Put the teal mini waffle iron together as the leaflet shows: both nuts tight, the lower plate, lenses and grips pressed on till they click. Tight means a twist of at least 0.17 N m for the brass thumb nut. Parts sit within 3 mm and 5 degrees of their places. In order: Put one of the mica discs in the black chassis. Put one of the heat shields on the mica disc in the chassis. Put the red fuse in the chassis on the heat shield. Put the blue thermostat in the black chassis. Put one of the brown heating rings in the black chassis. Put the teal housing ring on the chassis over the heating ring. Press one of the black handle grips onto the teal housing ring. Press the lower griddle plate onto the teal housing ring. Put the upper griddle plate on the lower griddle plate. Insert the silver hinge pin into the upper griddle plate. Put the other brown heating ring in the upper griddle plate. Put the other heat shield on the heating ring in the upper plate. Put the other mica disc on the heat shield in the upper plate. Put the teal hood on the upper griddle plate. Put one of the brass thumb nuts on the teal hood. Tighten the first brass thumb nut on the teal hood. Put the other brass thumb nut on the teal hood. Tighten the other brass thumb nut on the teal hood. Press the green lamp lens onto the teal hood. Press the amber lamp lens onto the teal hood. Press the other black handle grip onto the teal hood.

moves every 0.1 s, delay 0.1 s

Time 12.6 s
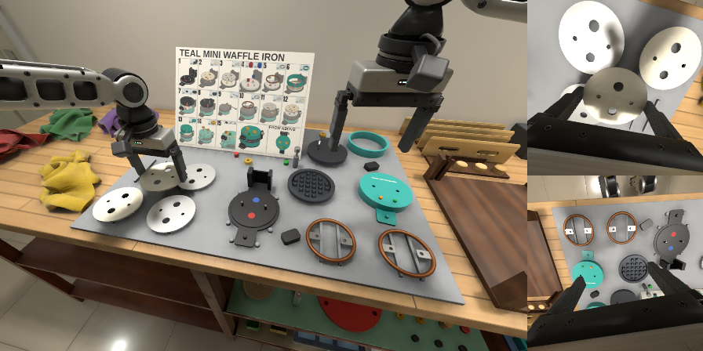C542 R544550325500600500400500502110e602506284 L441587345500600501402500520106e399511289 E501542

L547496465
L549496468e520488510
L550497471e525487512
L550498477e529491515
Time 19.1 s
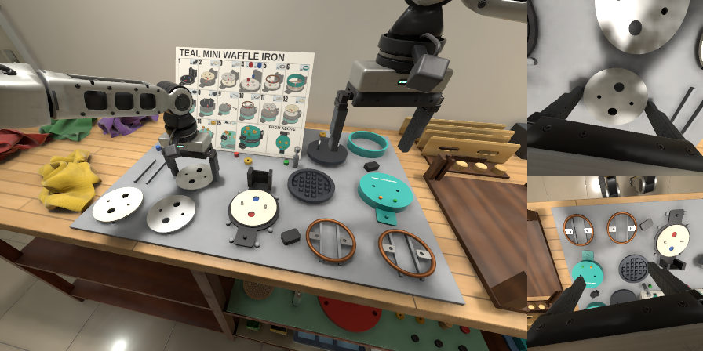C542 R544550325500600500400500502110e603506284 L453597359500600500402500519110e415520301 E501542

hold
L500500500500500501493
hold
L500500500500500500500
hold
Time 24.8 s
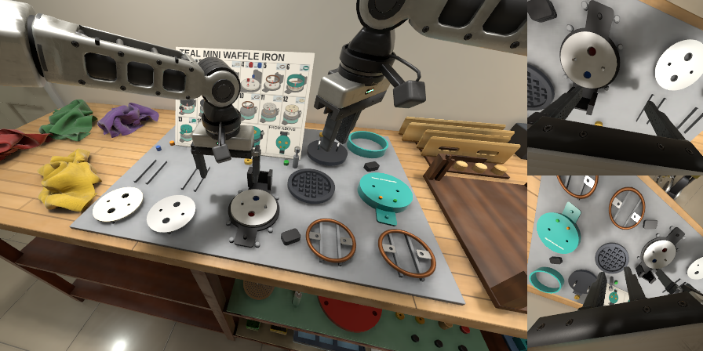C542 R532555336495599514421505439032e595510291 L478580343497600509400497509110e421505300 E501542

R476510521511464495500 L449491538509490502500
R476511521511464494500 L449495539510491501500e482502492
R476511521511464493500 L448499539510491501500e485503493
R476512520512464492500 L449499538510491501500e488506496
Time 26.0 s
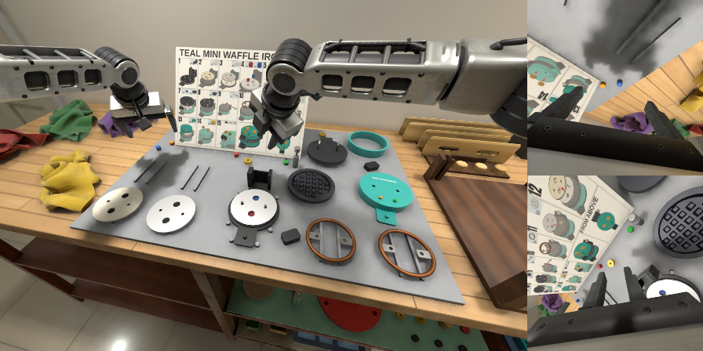C542 R500570363484586548566545440032e572517303 L418578387486590542405499470110e406516296 E501542

R476515520515469483500e477508505 L495505505
R476515521515470482500e475508504
R476515520515471481500e474508503
R477515519515473481500e474509502
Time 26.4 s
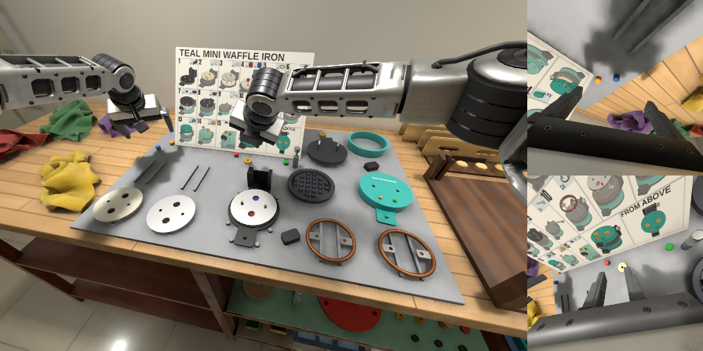C542 R488577373480578559595529493032e559521305 L414580390485588544405500468110e407518297 E501542

R480515518514476483500e477510501
R484515515511481486500
R489512512508487490500
R493509507504493494500
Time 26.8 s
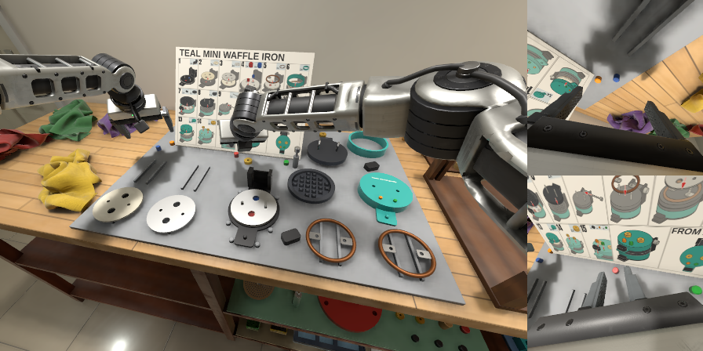C542 R480584380478572566596504528032e550526306 L414580390485588544405500468110e407518297 E501542

R497506504502497498500
R499503501
hold
hold
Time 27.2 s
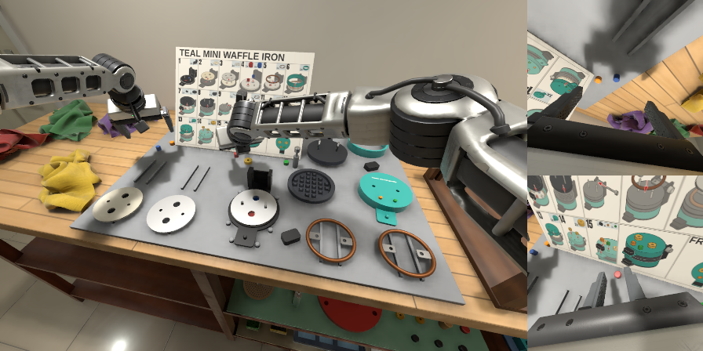C542 R479586382477571567595500532032e548527306 L414580390485588544405500468110e407518297 E501542

R500503502 L500500500500499500460
R500507503 L500500501500499500460
R499512504 L500500501500500500460
R498514505 L500501501500500500461
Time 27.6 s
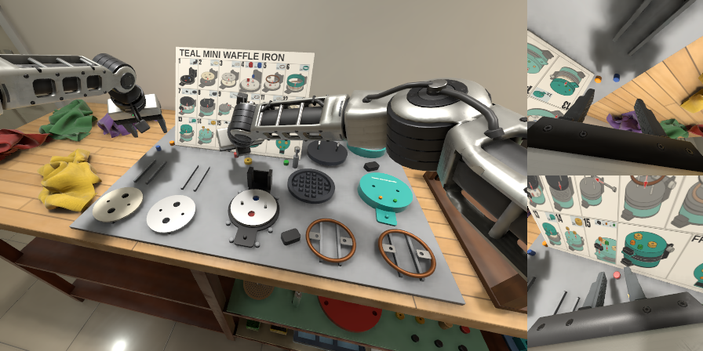C542 R479589383477571567595500532032e547530306 L414580390485588544405500468062e407518297 E501542

R498515505
R499513505 L500500501
R499509503
R499505501 L500500501
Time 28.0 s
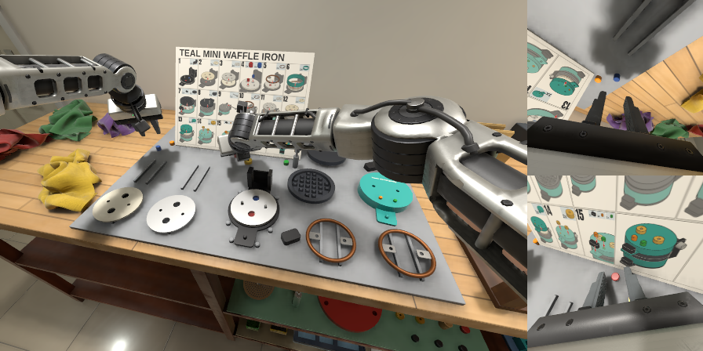C542 R478594385477571567595500532032e544534305 L414580391485588544405500467032e407519297 E501542

L500502502
L500505502
L499511503
L498517504
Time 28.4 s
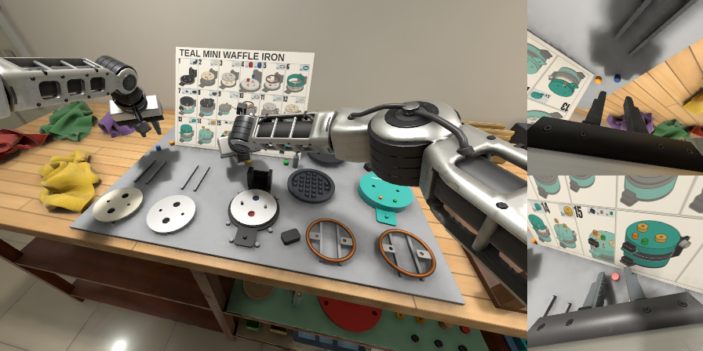C542 R478595385477571567595500532032e544534305 L414583392485588544406500467032e408520298 E501542

R500500501 L499522505
L499524506
L499521505
L498517504
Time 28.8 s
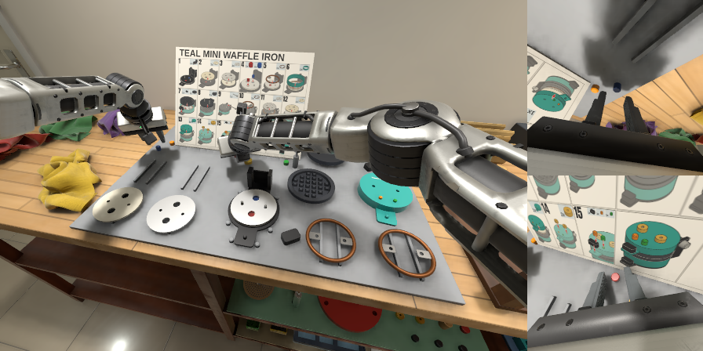C542 R478595385477571567595500532032e544534305 L413593394485588544406500467032e411527300 E501542

L499510503
L500506501
hold
hold
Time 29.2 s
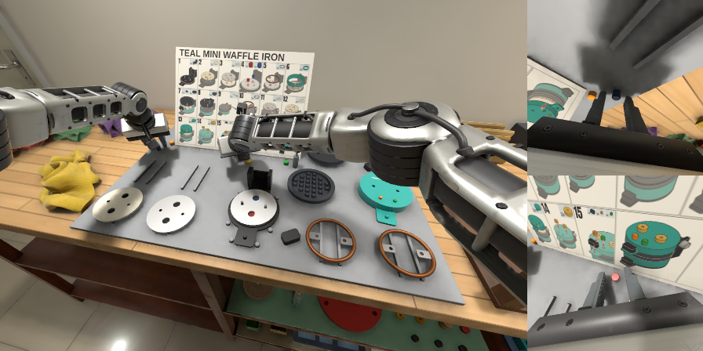C542 R478595385477571567595500532032e544534305 L413596395485588544405500467032e413529301 E501542

hold
R500500500500500500479
hold
hold
hold
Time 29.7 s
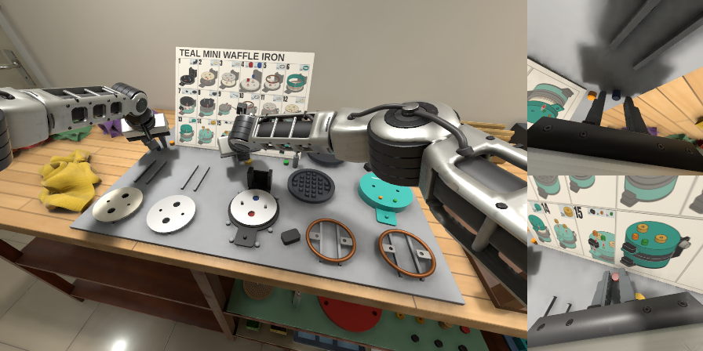C542 R478595385477571567595500532014e544534305 L413596395485588544405500467032e412529301 E501542

R500498500
R500495500
R501488497
R502481492500498500500
R504474485500496499500
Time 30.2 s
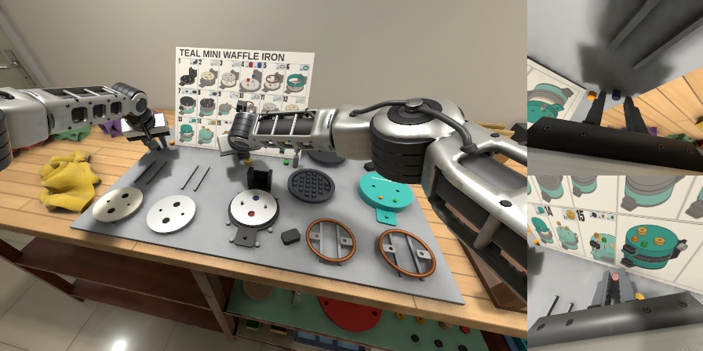C542 R478591384477571567595500532014e547531305 L413596395485588544405500467032e413529301 E501542

R507468478499495499500e527470500
R508465470498493500500e531466498
R510467463498491500500
R512473457499489499500 L500500500
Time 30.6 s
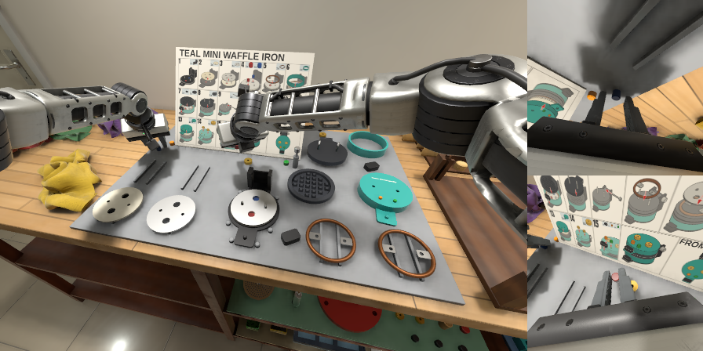C542 R481578373471572564591500541014e560518305 L413596395485588544405500467032e413529301 E501542

R513480453499488499500
R513489450499488500500
R513497449499488500500
R513504449499488500500
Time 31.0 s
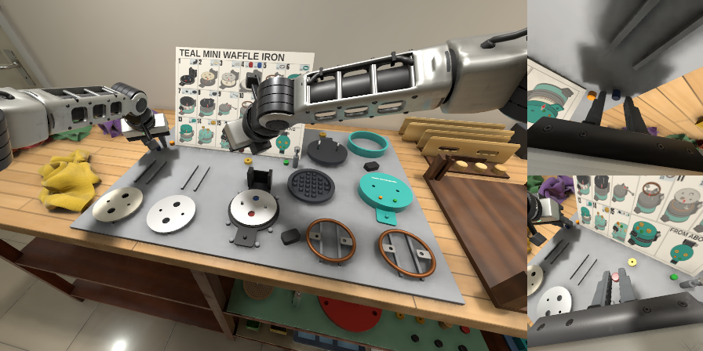C542 R487570353461572558583500556014e576511300 L413596395485588544405500467032e412529301 E501542

R513511451500488500500
R512517455500489501500
R511521460500490501500
R509522467500491501500
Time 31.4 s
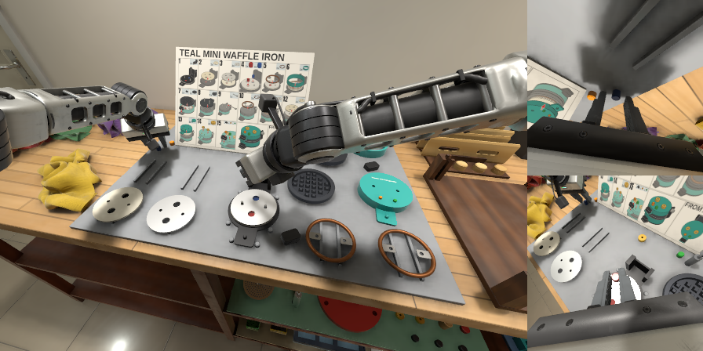C542 R492575333452572550573500569014e588515297 L413596395485588544405500467032e412529301 E501542

R507520474501494501500
R504516483501496500500
R502511491
R501506497499499500500
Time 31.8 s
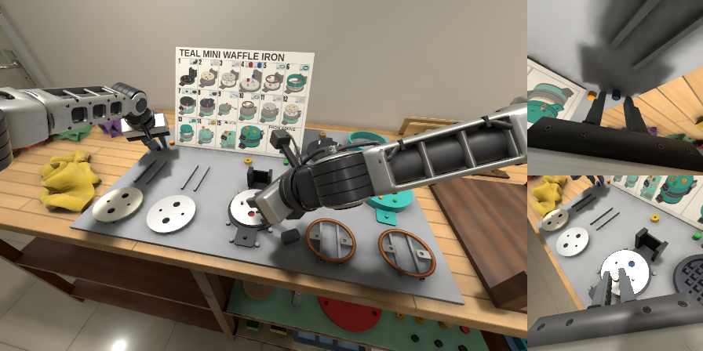C542 R495583323447571547566500575014e592521296 L413596395485588544405500467032e412529301 E501542

hold
R500501500
hold
hold
R497503502
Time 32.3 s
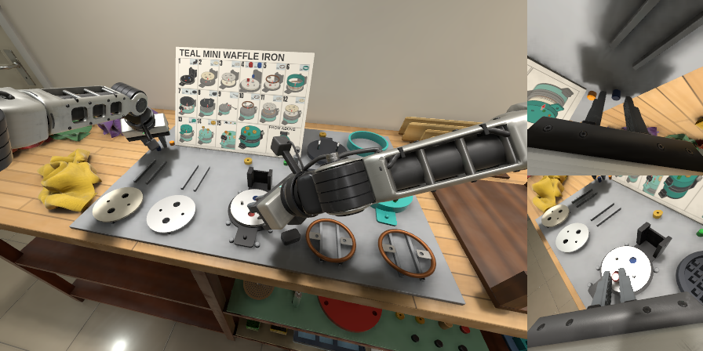C542 R495584322447571546566500575014e592521296 L413596395485588544405500467032e413529301 E501542

R494507505
R493511506501500500500
R493513505
R496511503
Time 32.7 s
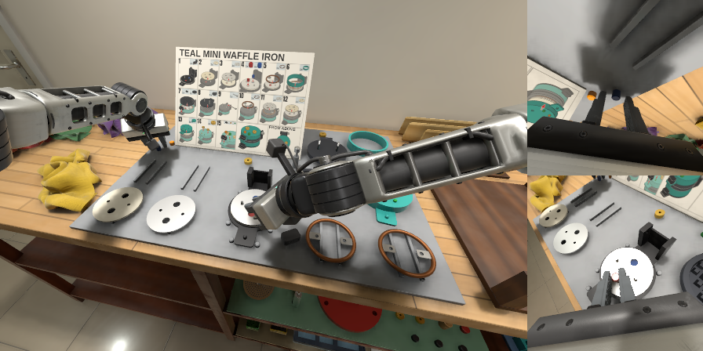C542 R493587324447571547566500575014e590523297 L413596395485588544405500467032e413529301 E501542

R499509501
R500508500
R500506500
R500503500
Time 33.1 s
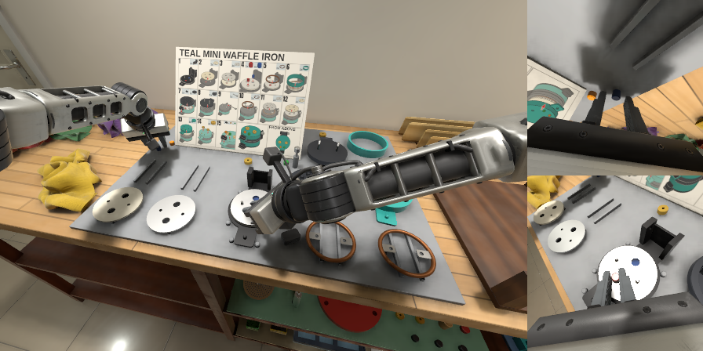C542 R492591325447571547566500575014e589527298 L413596395485588544405500467032e412529301 E501542

hold
hold
R500500500500500500512 L500500500500500500478
hold
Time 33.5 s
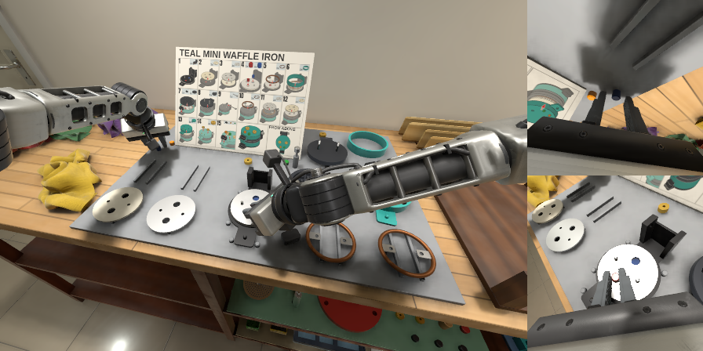C542 R492592325447571547566500575019e589527298 L413596395485588544405500467032e412529301 E501542

hold
hold
R500499500
R501496499 L500497500
R504492497499501500500 L501493499
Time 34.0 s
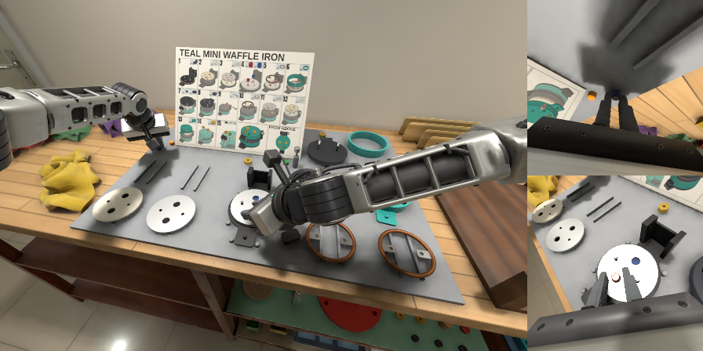C542 R492592325447571547566500575026e589527298 L413596395485588544405500467014e412529301 E501542

R513488495496503499500 L506488495500502500500
R523486493492506499500 L512485491499505500500e491483494
R537486489487510498500 L522484484498508500500e489480493
R549488485482514497500 L531485477497511500500e486479489
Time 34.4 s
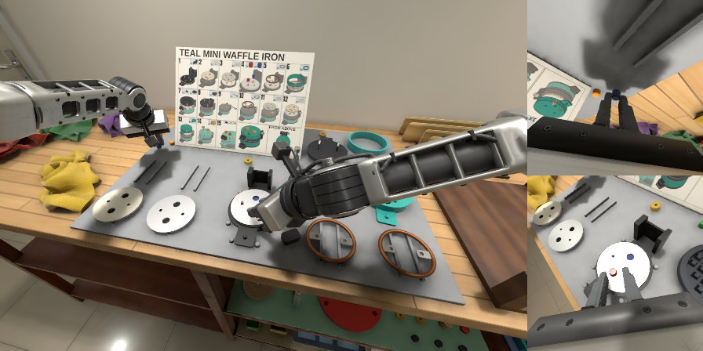C542 R497587323450574545570504572026e593522295 L416591393486589544404500471014e410525300 E501542

R558491483479518496500 L539487471497514500500e486481489
R563494482478521495500 L544489468497516499500e488483489
R566498482478523493500e533489462 L547492467497517499500
R566500481479523492500e528495463 L547493466498518500500
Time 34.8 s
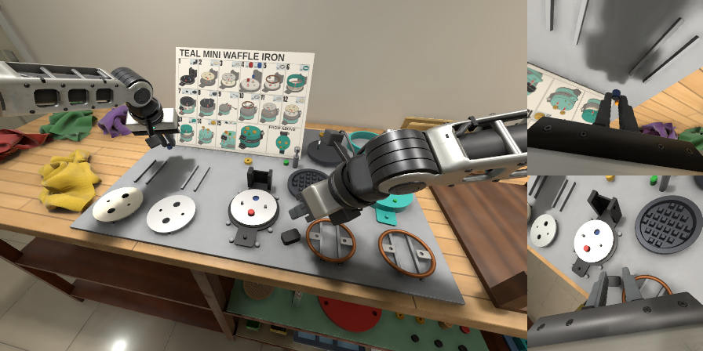C542 R525583315466589531588518544026e611512277 L434585379497590543400499493014e403515294 E501542

R564501482480524491500e526501465 L547494466499518500500
R563502482482524491500e521505467 L547495466499517499500
R560505483484523490500e518509471 L547495466499517499500
R555507485486521489500e516516476 L547496466499518499500
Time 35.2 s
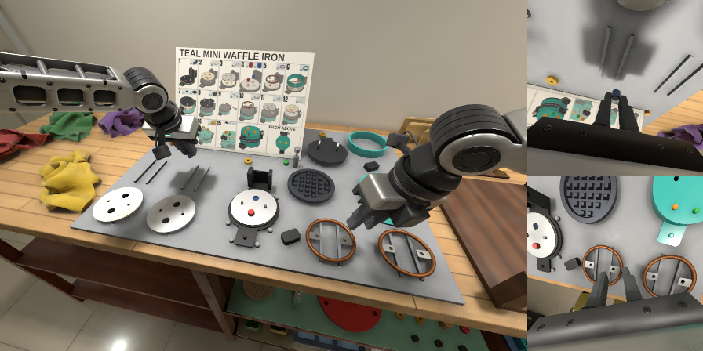C542 R548583308483597515598516511026e619513266 L452583366506591541401499516014e402512292 E501542

R545508488489517490500e511515483 L546496467500517499500
R534509491493513492500e506508488 L544498468501516499500
R520508495496508495500 L542499469501516499500
R510506498498504497500 L541500471501515498500
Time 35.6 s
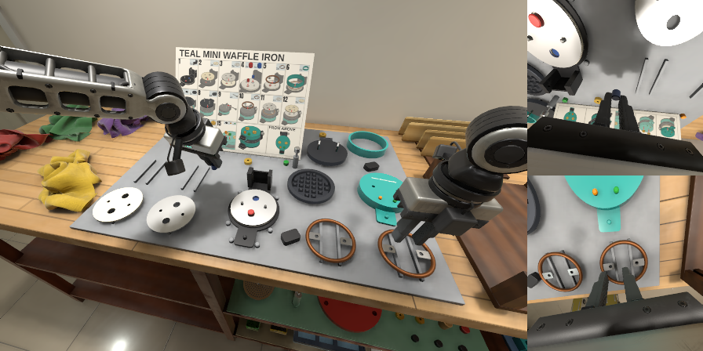C542 R569587302498600501598502483026e624519257 L474581350518590538410500543014e406508294 E501542

R504504499 L539501472502514498500
L535503474502513499500
L529504479502511499500
L521506485501508499500
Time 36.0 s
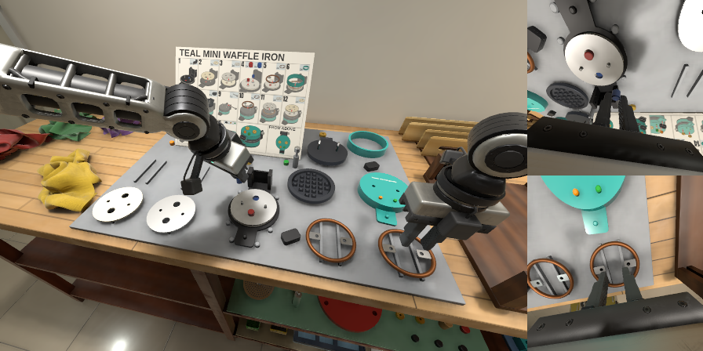C542 R570588302500600500598500481026e625519257 L488581340527589537419500559014e410508296 E501542

L512506491501505499500
L506505496
L502503499
Le502497500
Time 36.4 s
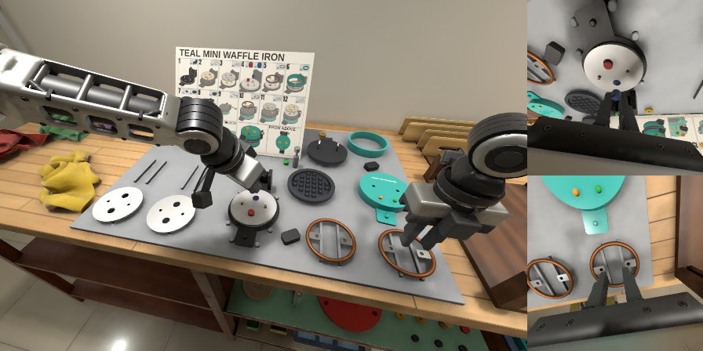C542 R570588302500600500598500481026e625519257 L495584335531588536424500565014e413510298 E501542

hold
hold
R500500501500500500540 L500505501
R500501501500500500540 L502510503
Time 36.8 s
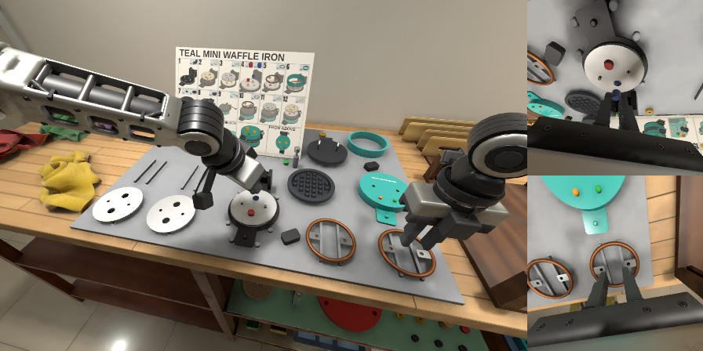C542 R570588302500600500598500481027e625519257 L495584335531588536424500565014e413509298 E501542

R500502500500500500540 L503514504500500501500
R501503500500500500540 L503515504
R500503501500500500540 L501514502
R500505501500500500514 L500511501
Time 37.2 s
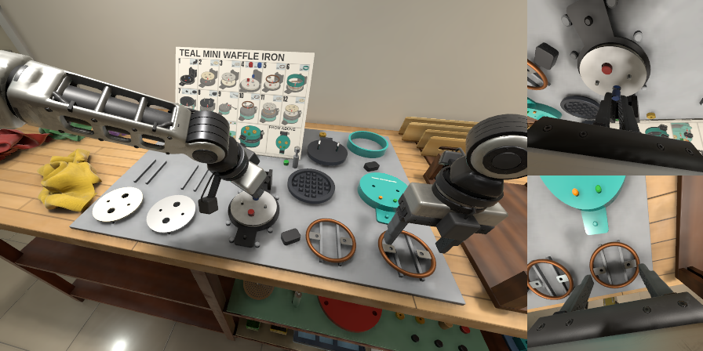C542 R570589302500600500598500481106e624519257 L496590337530589535424499565014e415513300 E501542

R500508500 L500508500
R500511500 L500505500
R500513500e500508503 L500503500
R500513500e500509502
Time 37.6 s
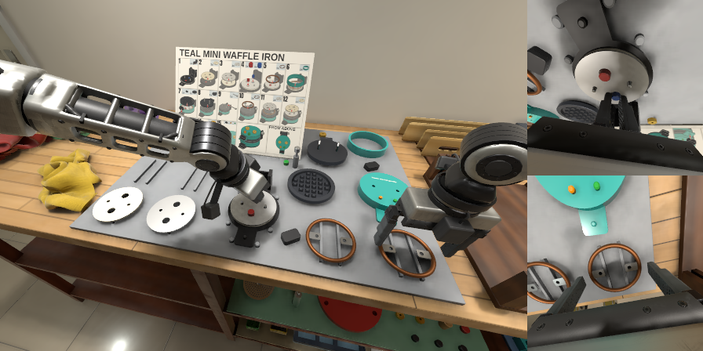C542 R570592302500600500598500481110e624520258 L496593337530588536424499565014e416514301 E501542

R500510500
R500506501
hold
R500501500
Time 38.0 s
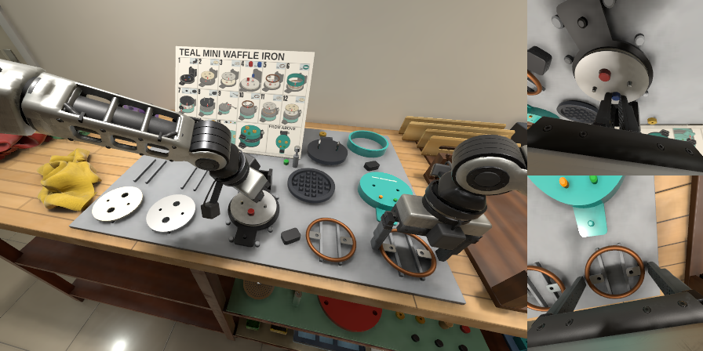C542 R570596302500600500598500481110e624522259 L496592337530588536424500565014e416514301 E501542

hold
hold
L500500500500500500500
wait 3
R500500500500500500488 L500500500500500500512
hold
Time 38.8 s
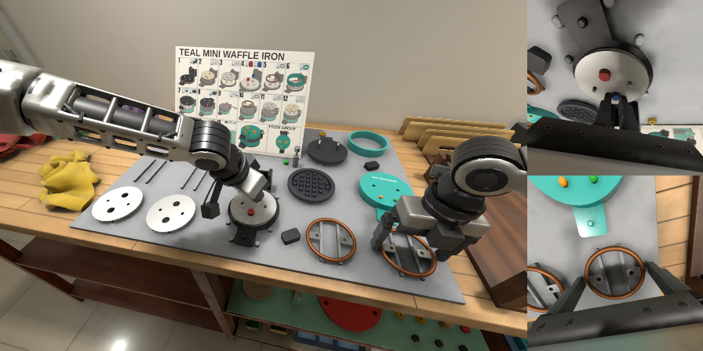C542 R570596302500600500598500481109e624522259 L496592337530588536424500565015e416514300 E501542

hold
hold
R500499500 L500499500
R500496500 L499497499
R498491501 L496491496499500501500
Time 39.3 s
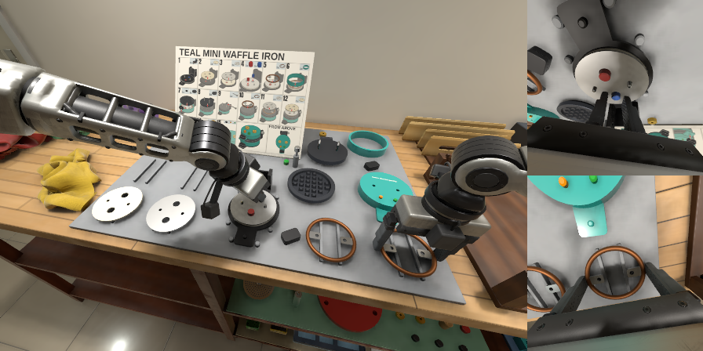C542 R570596302500600500598500481101e624522258 L496592337530588536424500565026e415514300 E501542

R492488503 L490483490497500503500
R484486505 L483475484494500505500
R475485509 L474470477490500508500
R465486513 L466467471488500510500
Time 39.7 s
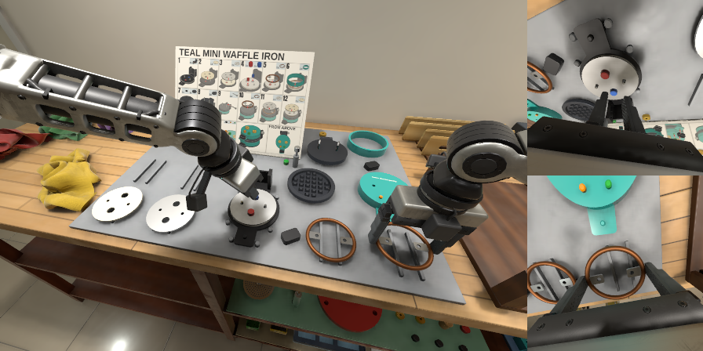C542 R565590304500600500598500481101e623520261 L490584332525592530424499565026e412509297 E501542

R457489516e471483541 L460468466486500512500
R452492518e465484543 L459472464484500513500
R449494519e462488541 L464476467485500512500
R449496518e458491538 L471482474488500510500
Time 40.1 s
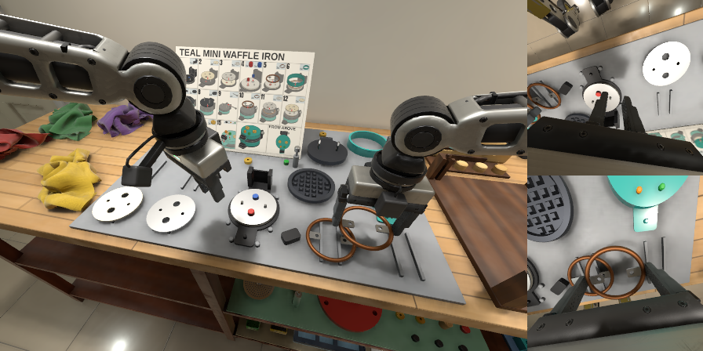C542 R544586312501600500598499481101e607512283 L472569316507599508424500565026e402500287 E501542

R450497518e456494534 L479489482492500507500
R450497518e455497530 L488494489495500504500
R451499518e455500526 L495497496
R452500518e456502522
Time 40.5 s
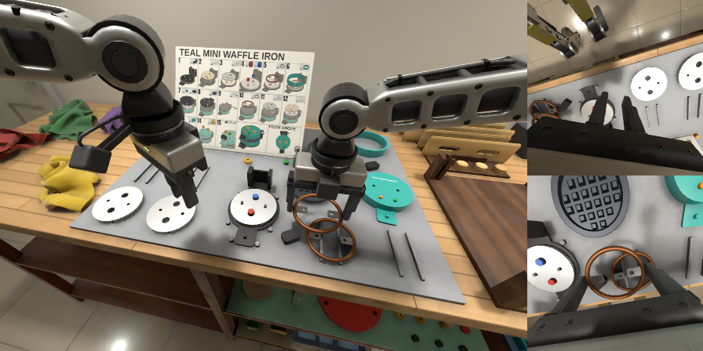C542 R525585319501600500598499481101e592511293 L466566310500600500424500565026e400499285 E501542

R453501517e456504518 L499500500
R456502516e458504514
R460504514 L500500500
R466506512
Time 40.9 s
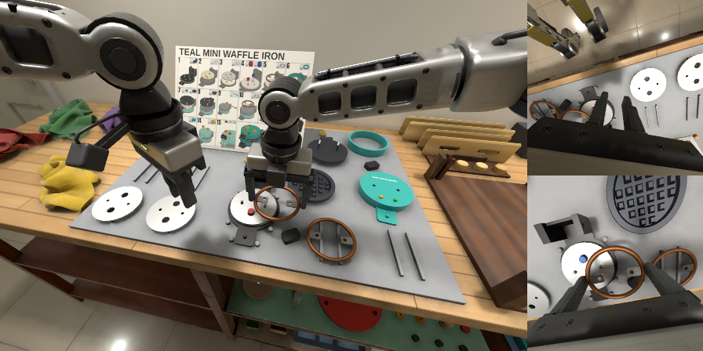C542 R503586327501600500598499481101e568513303 L466566310500600500424500565026e400499284 E501542

R474507510
R482507507
R490506504
R496504502
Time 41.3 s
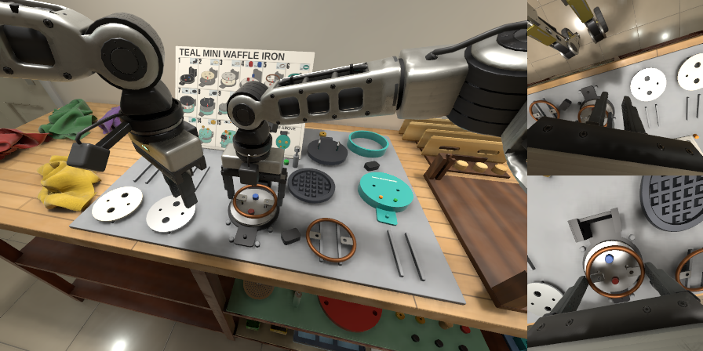C542 R494589330500600500598500481101e559516305 L466566311500600500424500565026e400499284 E501542

hold
hold
hold
R500501500499498500500
R500503500498496500500
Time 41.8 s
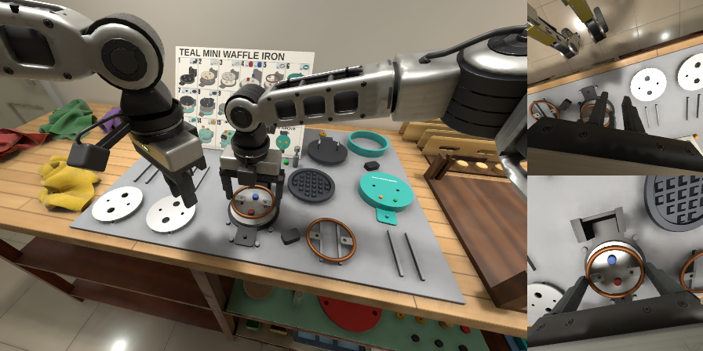C542 R494589330500600500598500481101e559517305 L466566311500600500424500565026e400499284 E501542

R500505499498497500500
R500505499
R500505500
R500505500
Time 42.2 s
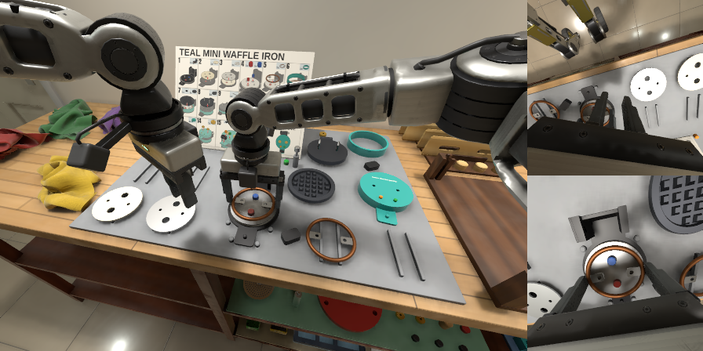C542 R494591330500600498599499484101e559518305 L466566311500600500424500565026e400499284 E501542

R500504500
hold
hold
R500501500500500500510
hold
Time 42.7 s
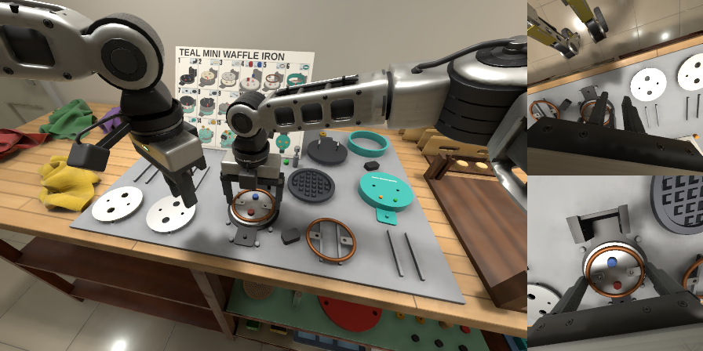C542 R494592330500600498599500484101e559519305 L466566311500600500424500565026e400499284 E501542

hold
hold
R500498500
R500495500
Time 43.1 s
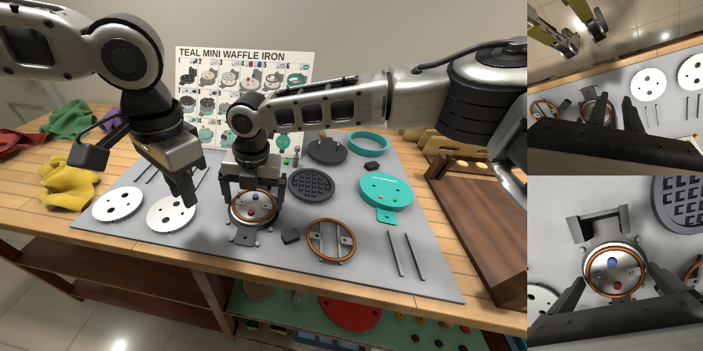C542 R494593330500600498599500484110e559519305 L466566311500600500424500565026e400499284 E501542

R502491500
R508485500e509488497
R516479499e515484496
R526474499e525484494
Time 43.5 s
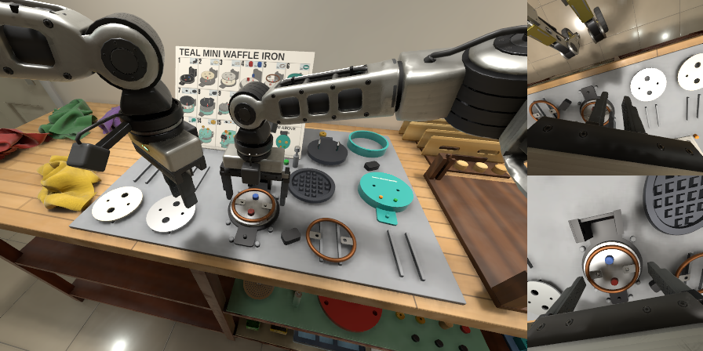C542 R496587330500600498599500484110e560517304 L466566311500600500424500565026e400499284 E501542

R534472499e533484491
R543472498e542484486
R549473498e544486483
R551476498e543490481
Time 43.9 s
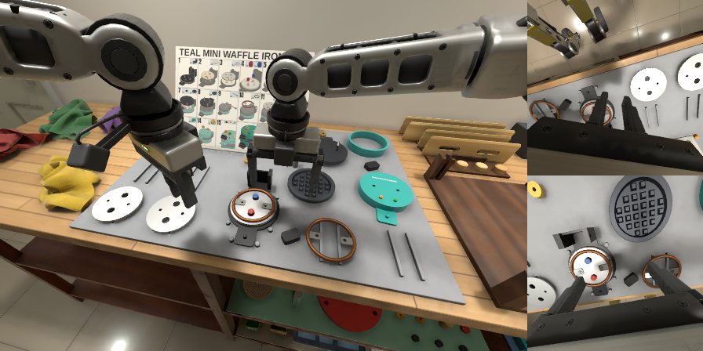C542 R515574329500600498599500484110e579508298 L466566311500600500424500565026e400499284 E501542

R548480498e539493480
R541485498e532496482
R532489498e524498485
R522492499
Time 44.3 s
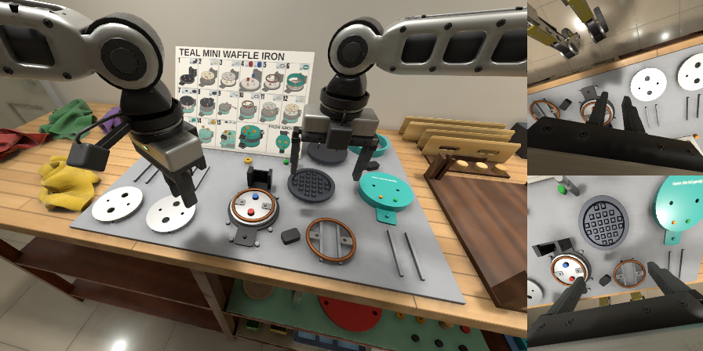C542 R533567328500600498599500484110e594506291 L466566311500600500424500565026e400499284 E501542

R514496500
R506498500
hold
hold
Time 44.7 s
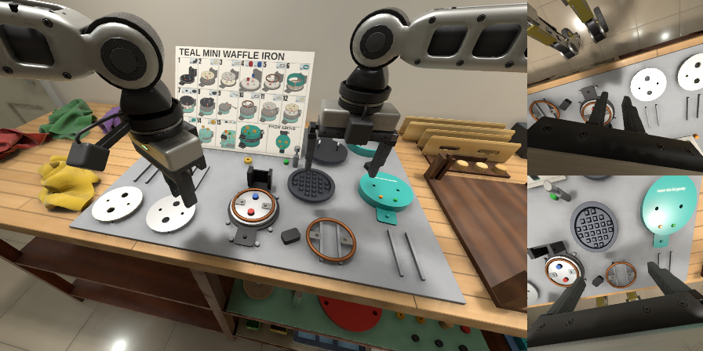C542 R537566328500600498599500484110e596506289 L466566311500600500424500565026e400499284 E501542

hold
B500500506
B500500520
B500500537
R498500500 B500500551
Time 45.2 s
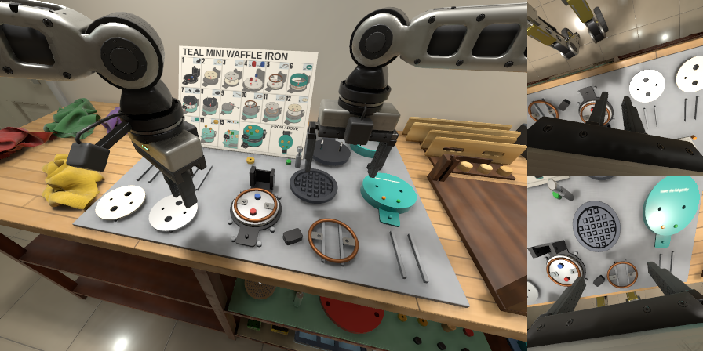C542 R537566328500600498599500484110e596506289 L466566311500600500424500565026e400499284 E501542

R498500500500499500500 L498500499 B500500561
B500500566
B500500565
B500500558
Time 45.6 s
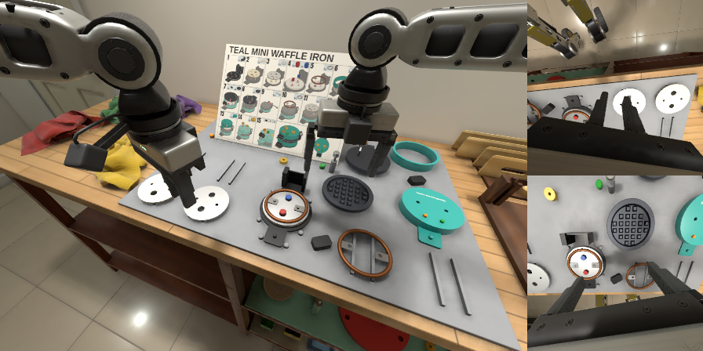C542 R536566328500600498599500485110e596506289 L466566310500600500424500565026e400499284 E501542

B500500546
R501500500 L501500501 B500500531
B500500514
R502500500 L502500500
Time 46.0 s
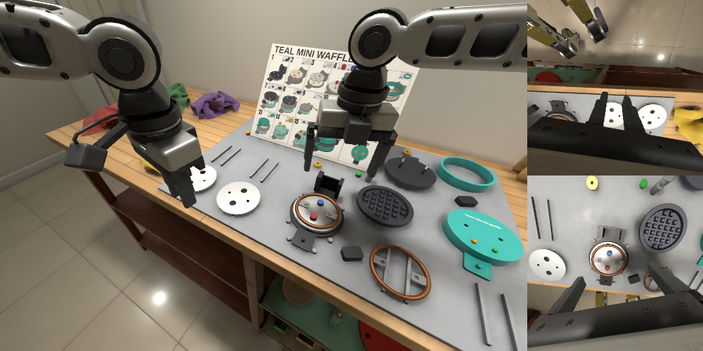C542 R536566328500600498599500485110e596506289 L466566310500600500424500565026e400499284 E501542

hold
hold
R500500500500501500500
hold
